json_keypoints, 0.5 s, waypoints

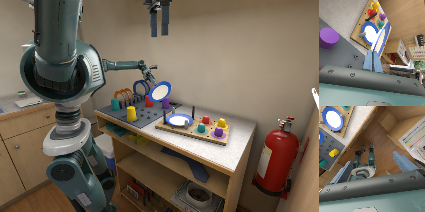R 360 -209 1374, 0 0 -100, 0 -100 0, 110. L 489 340 1062, 30 -75 -59, -48 -65 59, 2. Base. Camera 200 -749 1341, 26 89 -37, 96 -29 -2
{"right": {"points": [360.4, -209.1, 1494.2, 360.4, -144.1, 1374.2, 360.4, -274.1, 1374.2]}, "left": {"points": [453.9, 430.3, 1132.9, 484.0, 332.9, 1068.6, 494.8, 347.5, 1055.4]}, "base": [0.0, 0.0, 0.000]}

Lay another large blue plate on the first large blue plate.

{"right": {"points": [360.2, -209.2, 1494.2, 360.3, -144.1, 1374.2, 360.2, -274.1, 1374.2]}, "left": {"points": [474.0, 320.0, 1078.6, 523.5, 221.5, 1030.2, 523.7, 231.9, 1013.2]}, "base": [0.2, -0.2, 0.000]}
